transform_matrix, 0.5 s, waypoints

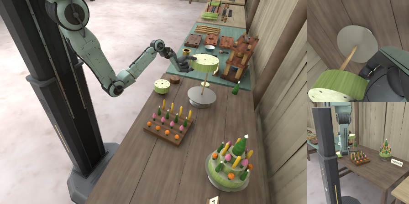R 427 546 301, 79 62 3, 3 1 -100, 24, tips 17 28 148, 21 88 150, 8 54 75, -14 52 67. Base. Camera 667 -457 847, -34 67 -66, 88 48 2
matrix: 0.617 0.033 0.787 0.427 -0.787 0.012 0.617 0.546 0.010 -0.999 0.034 0.301; gripper: 0.024; thumb: 0.017 0.028 0.148; index: 0.021 0.088 0.150; middle: 0.008 0.054 0.075; ring: -0.014 0.052 0.067
base: 0.000 0.000 0.000

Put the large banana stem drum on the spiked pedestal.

matrix: 0.609 0.056 0.791 0.464 -0.793 0.033 0.608 0.524 0.007 -0.998 0.064 0.292; gripper: 0.009; thumb: 0.022 0.055 0.140; index: 0.024 0.059 0.142
